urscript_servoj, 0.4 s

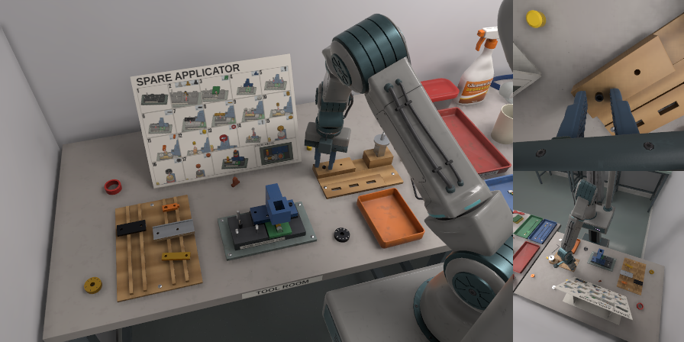R joints -26 48 -27 102 33 38 11, 574 60 837, 0 0 -100, -50 -86 0, 25. Torso joints 538. Base. Camera -194 429 1677, 68 -16 -72, -25 -97 -2
servoj([-0.4600, 0.8394, -0.4674, 1.7808, 0.5766, 0.6637, 0.1894])
rq_move(196)
set_torso([0.538])
set_base([0.000, 0.000, 0.0000])

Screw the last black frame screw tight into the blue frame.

servoj([-0.4553, 0.8478, -0.4604, 1.7804, 0.5813, 0.6529, 0.1856])
set_base([0.000, 0.000, -0.0001])
